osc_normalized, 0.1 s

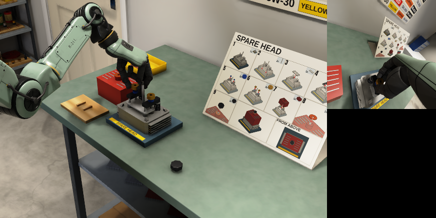R 726 20 144, 0 0 -100, 53 -85 1, 17, tips 19 37 148, 31 73 150, 8 74 150, -14 52 68. Base. Camera -167 -759 785, 68 51 -53, 59 -80 0

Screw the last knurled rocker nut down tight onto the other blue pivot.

[-0.005, 0.001, 0.001, 0.011, 0.005, 0.024, 0.96, -0.006, -0.031, 0.013, 0.006, 0.012, 0.006, 0.000, 0.025, 0.013, 0.000, 0.000, 0.000, 0.000, 0.000, 0.000]
